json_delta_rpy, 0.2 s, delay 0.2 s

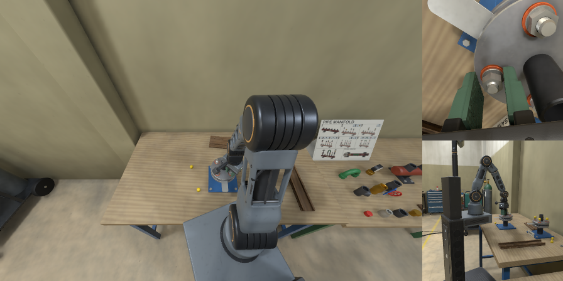R 321 -91 973, 0 0 -100, 92 39 0, 25. Base. Head -21 48. Camera 14 138 1610, 63 -24 -74, -36 -93 0

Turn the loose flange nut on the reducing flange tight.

{"arm": {"grip": 0.00}}
